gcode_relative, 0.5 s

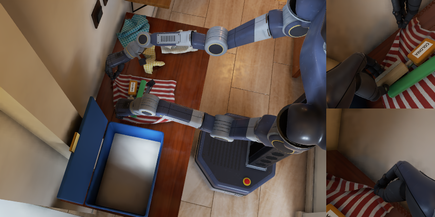R 749 -28 54, 18 39 -90, 87 36 33, 0, tips 16 40 125, 21 49 125, 7 46 125, -12 47 121, -28 49 109. L 636 115 46, 0 -4 -100, -100 8 0, 21, tips 17 -28 124, 21 -64 126, 4 -62 125, -12 -56 122, -28 -59 109. Base. Camera 402 538 1233, 7 -37 -93, -97 -23 2

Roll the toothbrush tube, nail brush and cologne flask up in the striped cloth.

T2 G91 G1 X1.8 Y0.5 Z-1.4 A0.0 B0.0 C0.0 S6.0
